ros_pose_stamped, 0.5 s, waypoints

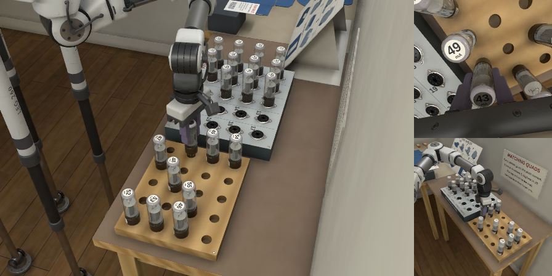R 600 -115 88, 1 -1 -100, -32 -95 0, 29. Base. Camera 879 -885 861, -21 69 -69, 96 28 -1
pose: {position: {x: 0.6005, y: -0.1154, z: 0.0881}, orientation: {x: 0.986, y: -0.164, z: 0.004, w: 0.002}}
gripper: {position: 0.0295}
base: {forward: 0.0000, left: 0.0000, turn_left: 0.000}

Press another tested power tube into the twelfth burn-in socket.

pose: {position: {x: 0.5919, y: -0.0491, z: 0.1590}, orientation: {x: 0.993, y: -0.121, z: 0.005, w: 0.002}}
gripper: {position: 0.0214}
base: {forward: -0.0001, left: -0.0001, turn_left: 0.000}
